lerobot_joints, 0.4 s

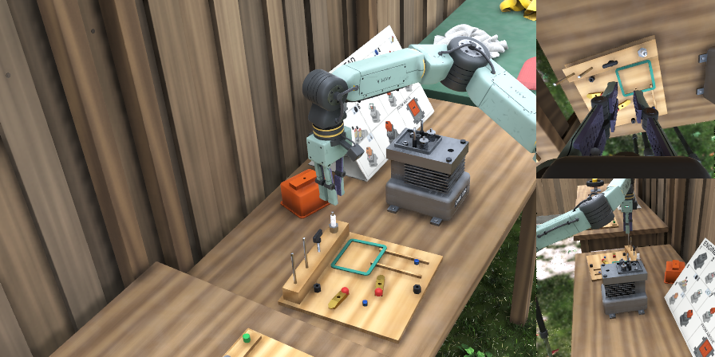R joints 3 112 -81 93 -67 98 -98, 576 368 211, -1 -1 -100, 18 -98 1, 22. Torso joints 619. Base. Camera -441 1065 1088, 73 -39 -56, -53 -84 -11
{"j1.pos": 3.5, "j2.pos": 111.8, "j3.pos": -80.9, "j4.pos": 92.6, "j5.pos": -67.2, "j6.pos": 98.1, "j7.pos": -98.1, "grip.pos": 18, "t1.pos": 618.7, "forward.pos": 0.0, "left.pos": 0.0, "turn_left.pos": 0.0}

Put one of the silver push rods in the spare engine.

{"j1.pos": -10.5, "j2.pos": 109.1, "j3.pos": -86.9, "j4.pos": 78.3, "j5.pos": -72.0, "j6.pos": 96.8, "j7.pos": -101.9, "grip.pos": 18, "t1.pos": 618.7, "forward.pos": 0.0, "left.pos": 0.0, "turn_left.pos": 0.0}
